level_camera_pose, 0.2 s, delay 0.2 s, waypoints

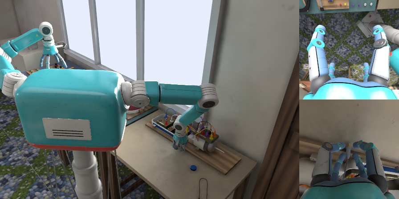R 203 1013 1175, 8 97 21, -37 -16 91, 30, tips 0 -22 123, 22 0 123, 0 21 123, -22 0 123. L -557 572 1367, 0 100 1, 100 0 -5, 126, tips 0 73 123, 73 0 123, 0 -73 123, -73 0 123. Base. Camera 1046, 1 50 87, 100 -2 0
R551753544508597521463484591030t500500500i500500500m500500500r500500500 L361643592500600501600500495126t500500500i500500500m500500500r500500500 B500500500

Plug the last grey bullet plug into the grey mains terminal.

R552754546508598520464484592030 L361643592500600500600500495126
